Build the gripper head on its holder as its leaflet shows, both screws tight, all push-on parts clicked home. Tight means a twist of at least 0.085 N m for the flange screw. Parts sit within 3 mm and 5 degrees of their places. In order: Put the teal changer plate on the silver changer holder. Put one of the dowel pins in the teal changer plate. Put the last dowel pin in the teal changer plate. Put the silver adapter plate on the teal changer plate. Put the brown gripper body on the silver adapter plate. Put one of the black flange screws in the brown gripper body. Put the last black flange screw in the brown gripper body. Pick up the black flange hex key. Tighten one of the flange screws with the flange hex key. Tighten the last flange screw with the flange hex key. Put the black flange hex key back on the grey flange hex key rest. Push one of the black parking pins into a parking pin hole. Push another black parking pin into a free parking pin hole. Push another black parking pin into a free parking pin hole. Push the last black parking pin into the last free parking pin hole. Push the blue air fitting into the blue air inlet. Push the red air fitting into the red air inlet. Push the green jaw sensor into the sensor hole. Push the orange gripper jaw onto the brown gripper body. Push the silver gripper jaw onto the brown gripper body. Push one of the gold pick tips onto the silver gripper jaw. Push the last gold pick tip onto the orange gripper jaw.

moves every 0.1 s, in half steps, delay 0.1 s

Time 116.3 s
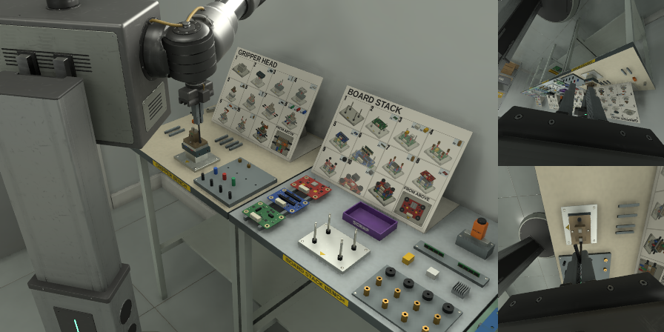C533 R455690609500600500556500583005e497580588 L351669613568571482525500597022e261603582

R501500502498386501500e500500500
R500498500500386500500e504504499
R500500500500390500500
R500500500500416500500
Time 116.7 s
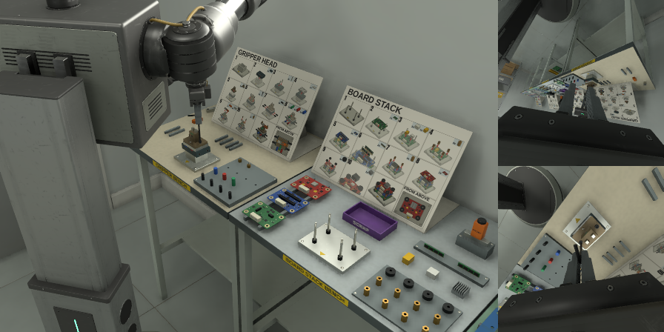C533 R455690609500600500478500597005e497581587 L351669613568571482525500597022e261603582

R500500500500448500500
R500500500500474500500
R502500499500490500500
hold
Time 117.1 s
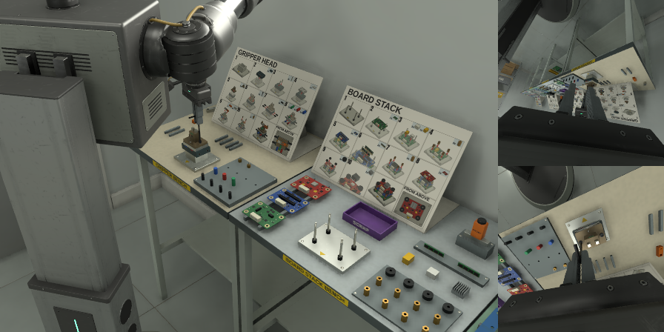C533 R455690609500600500447500585005e496579588 L351669613568571482525501597022e261603582

hold
R500500500500500500500
hold
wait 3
R500502497
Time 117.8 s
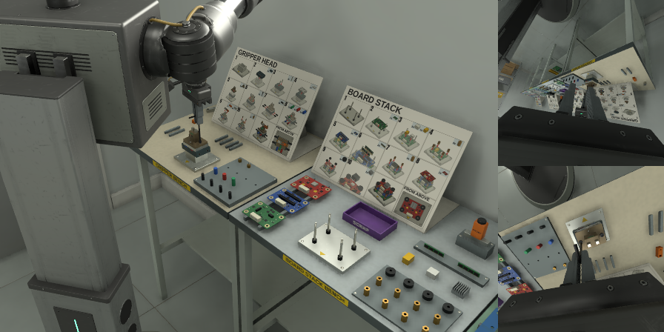C533 R455690609500600500446500584005e496579588 L351669613568571482525500597022e261603582

R500506497
R500506500
R500506500
R500506500
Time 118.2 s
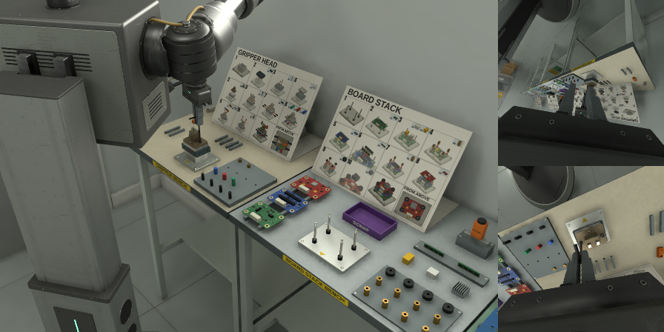C533 R455691609500600500446500584005e496580588 L351669613568571482525500597022e261603582

R500506500500504500500
R500506500500514500500
R500508500500540500500
R500506500500574500500
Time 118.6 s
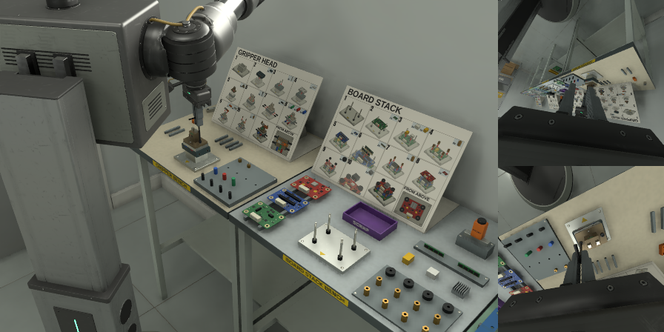C533 R455691609500600500452500588005e496581588 L351669613568571482525500597022e261603582

R502506499501596502500
R502506499501604502500
R502506499500608503500
R502506499498610501500
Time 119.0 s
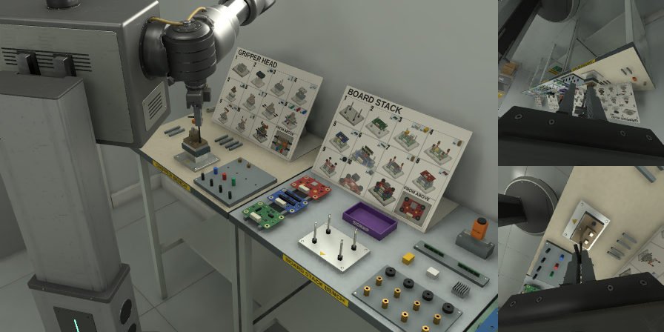C533 R455691609500600500517500599005e499585587 L351669613568571482525500597022e261603582

R502506499500608500500
R502506499500606500500
R500506500500608500500
R500506500500608500500
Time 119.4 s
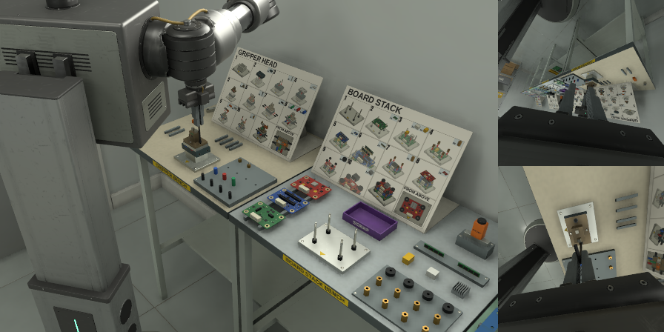C533 R455691609500600500581500559005e502591586 L351669613568571482525500597022e261603582

R500506500500608500500
R500506500500608500500
R500506500500610500500
R500506500500608500500
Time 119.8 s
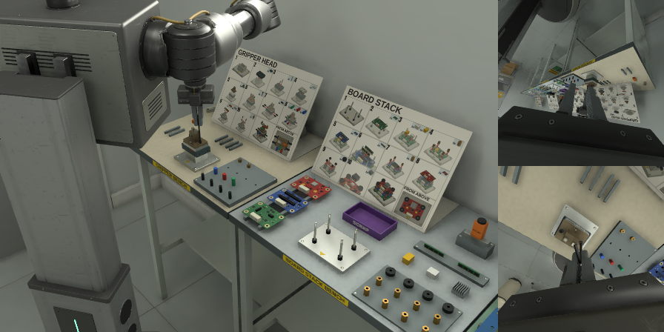C533 R455691609501600500599499486005e503596585 L351669613568571482525500597022e261603582

R502506499501608502500
R502506499501606502500
R502506499498606501500
R502506499498608501500
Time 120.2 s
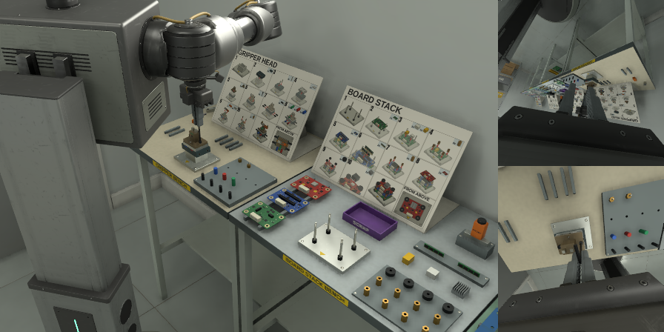C533 R455692609500600501562500421005e505601584 L351669613568571482525500597022e261603582

R499506498500608500500
R499506498500608500500
R500506500498606501500
R500506500498608501500
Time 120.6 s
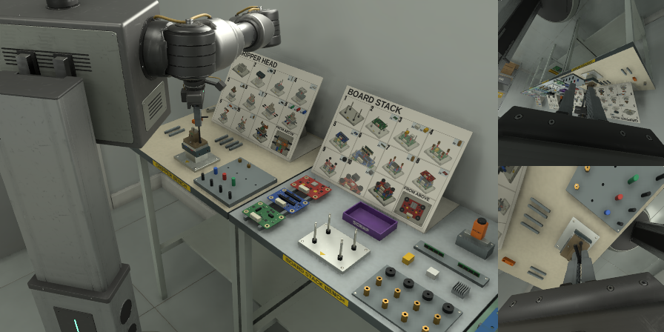C533 R455692609501600501490501400005e505605583 L351669613568571482525500597022e261603582

R500506500498608501500
R502506499501608502500
R502506499501608502500
R500506500498608501500
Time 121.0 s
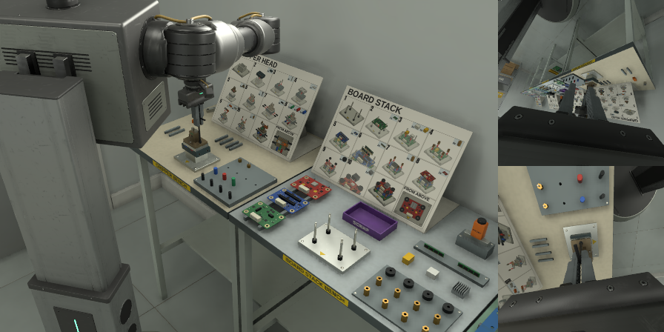C533 R455692609501600500424501435005e505610582 L351669613568571482525500597022e261603582

R500506500498608501500
R500506500500594500500
R502506499501556502500
R502506499501522502500
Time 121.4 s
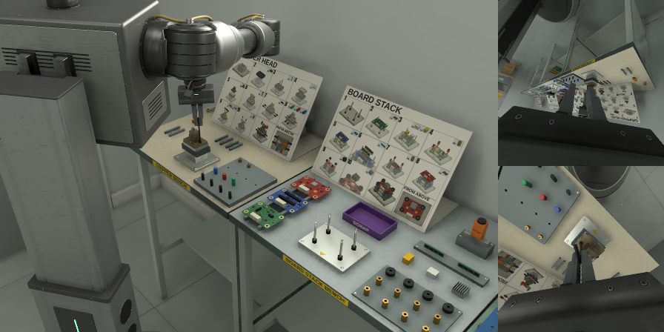C533 R455692609501600500400501498005e505611582 L351669613568571482525500597022e261603582

hold
hold
R500498500500494500500
R501496502498488501500e502482503
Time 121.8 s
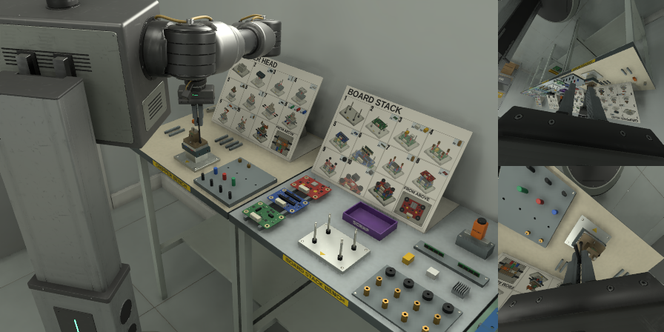C533 R455692609500600500400500502005e506611582 L351669613568571482525500597022e261603582

R500492500498488501500
R500490500500488500500e497476507
R499490498502478499500e499462508
R499494498500462500500e494450512
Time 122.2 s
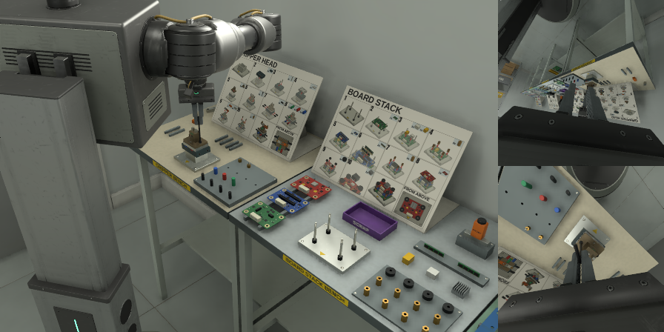C533 R455690609500600500400500493005e506608582 L351669613568571482525500597022e261603582

R500496500500432500500e491452511
R500498500500404500500
R500500500500388500500e490472507
R502500499500384500500
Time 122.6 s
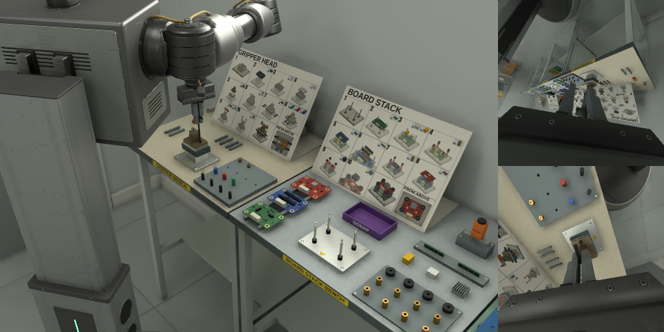C533 R455690609500600500413500451005e505599584 L351669613568571482525500597022e261603582

R502498499500384500500
R500502497500384500500
R500500500500386500500e490476507
R500500500500386500500
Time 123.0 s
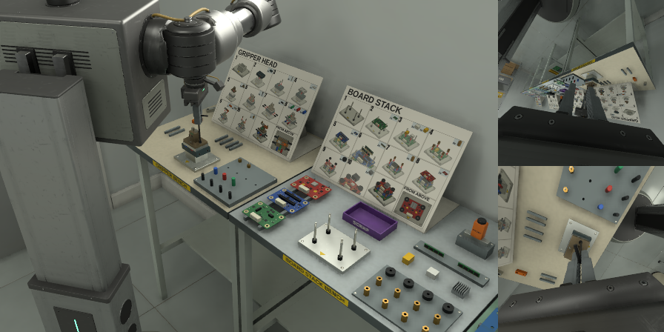C533 R455690609500600500488500401005e504594585 L351669613568571482525501597022e261602582

R500498500500384500500
R500498500500384500500
R502500499500386500500e486472505
R500500497500386500500
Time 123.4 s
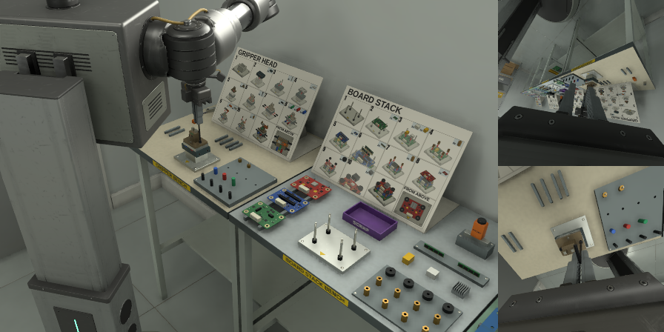C533 R455690609500600500564500424005e502589586 L351669613568571482525500597022e261603582

R502498499501386502500
R499500498500386500500
R500500500500386500500e484474504
R500500500500384500500
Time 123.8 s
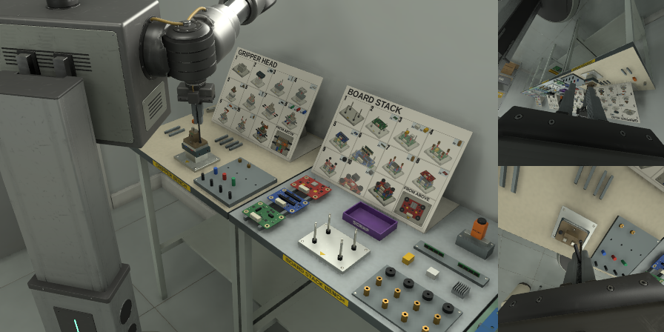C533 R455690609500600500600500495005e500584587 L351669613568571482525500597022e261603582

R501498502500386500500e496486501
R500498500500384500500
R502500499500386500500e500496500
R502500499500386500500e504504499
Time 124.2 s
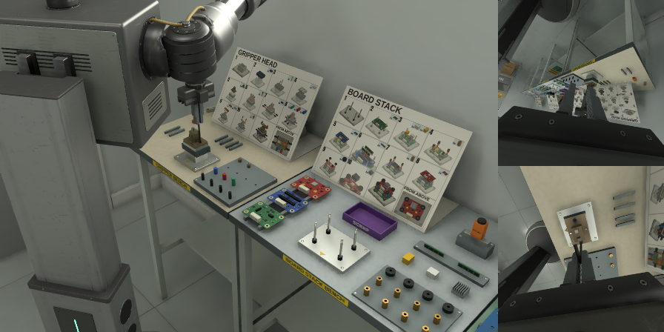C533 R455690609500600500571500570005e497581587 L351669613568571482525500597022e261603582

R502500499500386500500
R501500502500386500500e496494501
R500500500500386500500e506504498
R500500500500390500500
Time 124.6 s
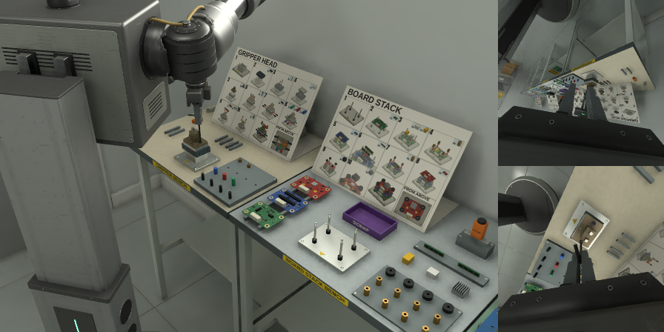C533 R455690609500600500497500600005e497580588 L351669613568571482525501597022e261603582

R500498500500418500500
R500498500500448500500
R500500500500474500500
R500500500500488500500
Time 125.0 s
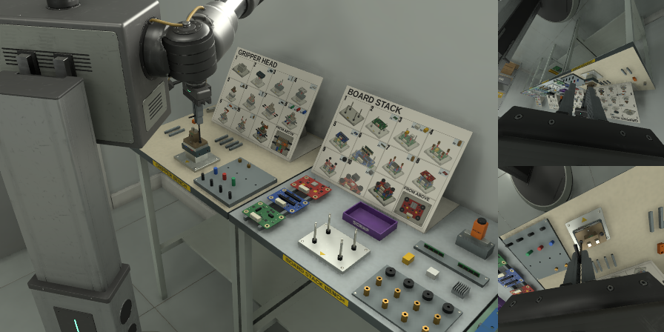C533 R455690609500600500447500585005e497579587 L351669613568571482525500597022e261603582

hold
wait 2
R502502499
R502504499
R502506499
